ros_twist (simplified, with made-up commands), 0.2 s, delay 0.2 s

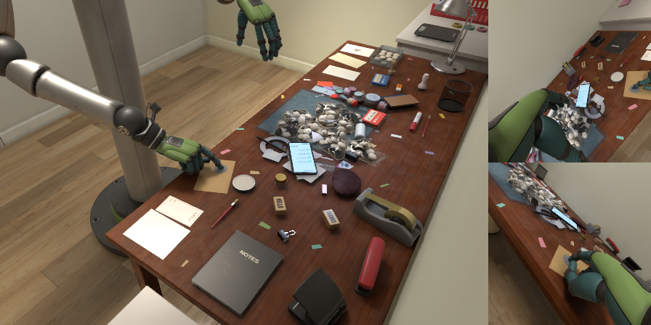R 526 -15 -7, 20 18 -96, 72 64 27, 0, tips 33 78 94, 29 110 121, 6 40 64, -10 38 59, -22 38 55. L 455 231 253, 0 0 -100, -100 0 0, 96, tips 15 12 123, 21 -106 124, 4 -106 125, -13 -107 122, -28 -104 102. Camera 1168 -361 648, -59 47 -65, 62 79 0

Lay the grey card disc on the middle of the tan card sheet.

right_twist: {linear: {x: 0.016, y: -0.034, z: -0.002}, angular: {x: 0.00, y: 0.00, z: 0.00}}
right_gripper: {position: 0.000}
right_thumb: {thumb_x: 0.000, thumb_y: 0.000, thumb_z: 0.000}
right_index: {index_x: 0.000, index_y: 0.000, index_z: 0.000}
right_middle: {middle_x: 0.000, middle_y: 0.000, middle_z: 0.000}
right_ring: {ring_x: 0.000, ring_y: 0.000, ring_z: 0.000}
right_little: {little_x: 0.000, little_y: 0.000, little_z: 0.000}
left_twist: {linear: {x: 0.000, y: 0.000, z: 0.000}, angular: {x: 0.00, y: 0.00, z: 0.00}}
left_gripper: {position: 0.096}
left_thumb: {thumb_x: 0.000, thumb_y: 0.000, thumb_z: 0.000}
left_index: {index_x: 0.000, index_y: 0.000, index_z: 0.000}
left_middle: {middle_x: 0.000, middle_y: 0.000, middle_z: 0.000}
left_ring: {ring_x: 0.000, ring_y: 0.000, ring_z: 0.000}
left_little: {little_x: 0.000, little_y: 0.000, little_z: 0.000}
